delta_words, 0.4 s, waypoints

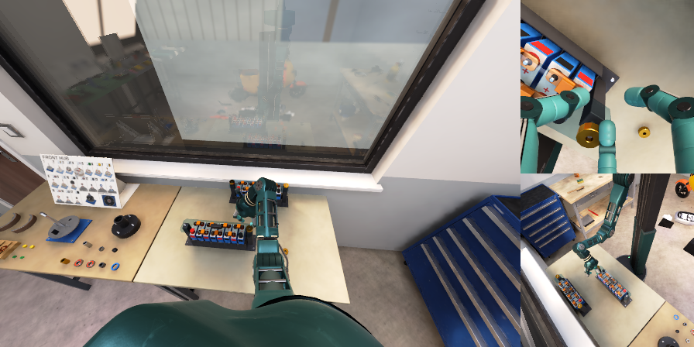R -51 723 402, 0 100 1, 100 0 6, 38, tips 0 -29 152, 25 15 152, -20 12 151. Base. Head 34 46. Camera 1730, 0 72 70, 100 0 0

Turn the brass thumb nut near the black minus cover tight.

R right 1 down 2 near 24 tipaway 0 open 10t500501500i500500500m487508503 B500500500
